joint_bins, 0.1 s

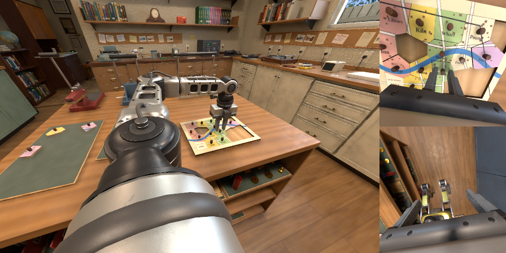R joints 152 40 -108 107 -40 100 -116, 306 -153 331, 0 0 -100, 0 -100 0, 110. L joints 89 89 -91 94 89 -87 -90, 364 520 45, 1 2 -100, 100 -7 1, 24. Torso joints 294. Base. Head 72 35. Camera 67 84 405, 25 78 -57, 95 -31 0

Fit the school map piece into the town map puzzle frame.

128 128 128 128 128 128 128 255 130 131 131 129 127 123 128 56 128 128 128 128 128 128
